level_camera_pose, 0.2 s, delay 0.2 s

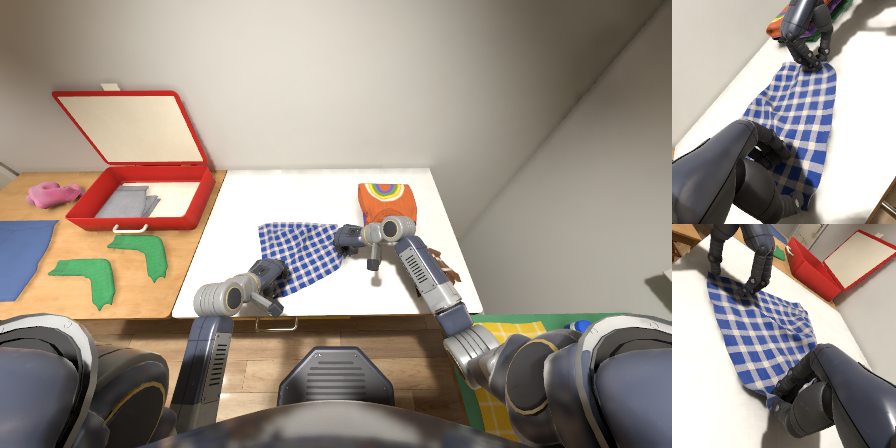R 21 655 351, -12 99 4, -93 -12 35, 0, tips 15 37 122, 22 48 125, 5 48 126, -12 47 122, -28 48 109. L -170 647 243, 2 100 4, -36 4 -93, 42, tips 15 -16 124, 21 -73 125, 4 -74 125, -13 -74 122, -28 -75 109. Base. Head 0 54. Camera 1430, 0 81 58, 100 0 0
R505664338488599504407488535000t500500500i500500500m500500500r500500500l500500500 L457662311502600504464504407042t500500500i500500500m500500500r500500500l500500500 B500500500 E500500

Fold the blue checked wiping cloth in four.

Rt504528486i497479489m499488493 L457661311502600504464504407042t500498501i500498500m500499500r500499500l501497500 E501500
